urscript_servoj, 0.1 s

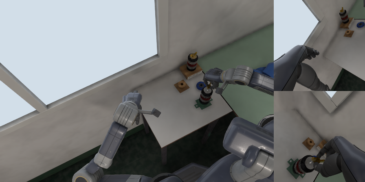R joints 76 77 -83 119 66 -68 27, 445 -243 204, 0 0 -100, 96 28 0, 4, tips 15 34 124, 16 60 125, 7 45 63, -10 43 56, -22 42 51. L joints 48 82 -51 113 78 -96 27, 442 147 339, 0 0 -100, -87 50 0, 96, tips 15 12 123, 21 -106 124, 4 -106 125, -13 -107 122, -28 -104 102. Torso joints 535. Base. Camera 36 242 1247, 47 -12 -87, -44 -89 -11
servoj([1.3278, 1.3471, -1.4564, 2.0784, 1.1467, -1.1878, 0.4626]) # right
rq_move(244) # right
set_thumb([0.015, 0.034, 0.124]) # right
set_index([0.016, 0.060, 0.125]) # right
set_middle([0.007, 0.045, 0.063]) # right
set_ring([-0.010, 0.043, 0.056]) # right
set_little([-0.022, 0.042, 0.051]) # right
servoj([0.8356, 1.4317, -0.8955, 1.9707, 1.3538, -1.6832, 0.4681]) # left
rq_move(0) # left
set_thumb([0.015, 0.012, 0.123]) # left
set_index([0.021, -0.106, 0.124]) # left
set_middle([0.004, -0.106, 0.125]) # left
set_ring([-0.013, -0.107, 0.122]) # left
set_little([-0.028, -0.104, 0.102]) # left
set_torso([0.535])
set_base([0.000, 0.000, 0.0000])

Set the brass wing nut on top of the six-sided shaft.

servoj([1.3397, 1.3138, -1.4962, 2.0777, 1.1034, -1.1661, 0.4556]) # right
rq_move(255) # right
set_thumb([0.017, 0.047, 0.120]) # right
set_index([0.017, 0.049, 0.121]) # right
set_middle([0.007, 0.046, 0.063]) # right
set_little([-0.021, 0.041, 0.051]) # right
set_base([0.000, 0.000, -0.0002])
